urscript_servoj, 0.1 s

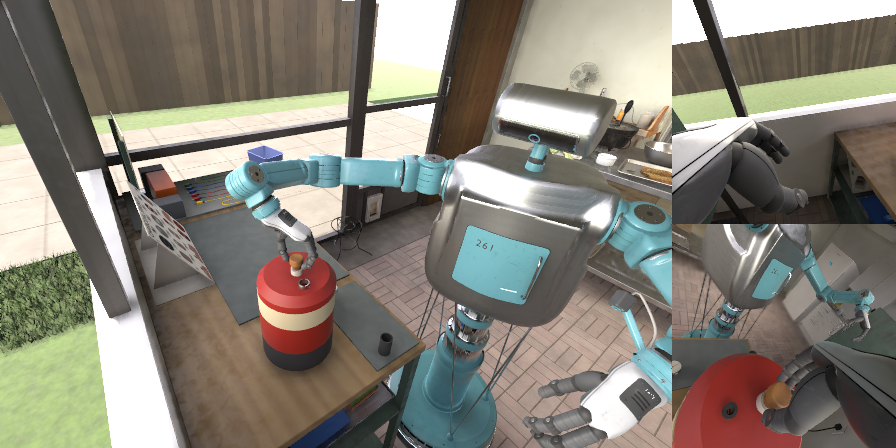R joints 93 63 -72 64 121 -108 -90, 451 -425 322, 0 1 -100, -19 98 1, 39, tips 15 20 124, 21 73 126, 4 73 125. L joints 72 35 -43 96 70 -75 49, 563 102 358, -9 -54 -84, -98 18 0, 50, tips 15 -14 124, 21 -79 125, 4 -79 126. Torso joints 350. Base. Camera 949 -44 832, -73 -41 -55, -51 86 5
servoj([1.6240, 1.1013, -1.2506, 1.1157, 2.1077, -1.8819, -1.5704]) # right
rq_move(152) # right
set_thumb([0.015, 0.020, 0.124]) # right
set_index([0.021, 0.073, 0.126]) # right
set_middle([0.004, 0.073, 0.125]) # right
servoj([1.2649, 0.6053, -0.7557, 1.6725, 1.2254, -1.3093, 0.8496]) # left
rq_move(122) # left
set_thumb([0.015, -0.014, 0.124]) # left
set_index([0.021, -0.079, 0.125]) # left
set_middle([0.004, -0.079, 0.126]) # left
set_torso([0.350])
set_base([0.000, 0.000, 0.0000])

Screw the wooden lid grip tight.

servoj([1.6203, 1.1116, -1.2471, 1.1247, 2.1091, -1.8614, -1.5426]) # right
rq_move(193) # right
set_thumb([0.015, 0.027, 0.124]) # right
set_index([0.021, 0.067, 0.126]) # right
set_middle([0.004, 0.066, 0.125]) # right
servoj([1.2648, 0.6049, -0.7558, 1.6716, 1.2254, -1.3091, 0.8490]) # left
set_index([0.021, -0.080, 0.126]) # left
set_middle([0.004, -0.079, 0.125]) # left
set_base([0.000, 0.000, -0.0001])
